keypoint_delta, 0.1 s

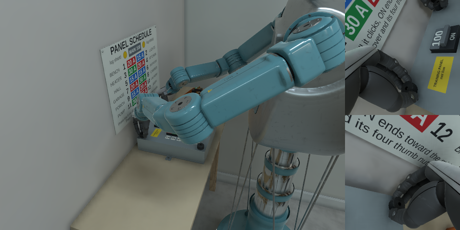R -68 558 994, -4 100 1, -66 -3 75, 18, tips 15 30 124, 24 61 126, 6 63 125. L -142 558 796, -3 100 1, 53 3 -85, 17, tips 19 -30 124, 24 -63 125, 6 -62 125. Base. Camera 631, -2 51 86, 100 3 0

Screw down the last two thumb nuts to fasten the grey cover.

R500500500489500511514501493t501515495i499492497m500493497 L501500502492500512507500486t494483494i499510497m500505498 B500500500
